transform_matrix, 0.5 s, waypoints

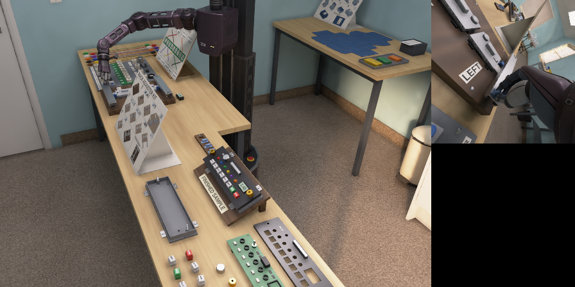R 496 -417 835, 28 -7 -96, 47 88 8, 2, tips 13 33 104, 19 48 106, 4 48 105, -8 34 48, -17 32 45. Base. Camera 1674 1211 1707, -67 -50 -55, -60 80 0
matrix: -0.838 0.470 0.279 0.496 0.471 0.880 -0.066 -0.417 -0.276 0.076 -0.958 0.835; gripper: 0.002; thumb: 0.013 0.033 0.104; index: 0.019 0.048 0.106; middle: 0.004 0.048 0.105; ring: -0.008 0.034 0.048; little: -0.017 0.032 0.045
base: 0.000 0.000 0.000

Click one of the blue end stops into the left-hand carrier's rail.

matrix: -0.842 0.467 0.269 0.496 0.468 0.881 -0.067 -0.417 -0.268 0.069 -0.961 0.835; gripper: 0.000; thumb: 0.016 0.054 0.094; index: 0.018 0.042 0.104; middle: 0.004 0.038 0.101; ring: -0.008 0.035 0.048; little: -0.017 0.032 0.046
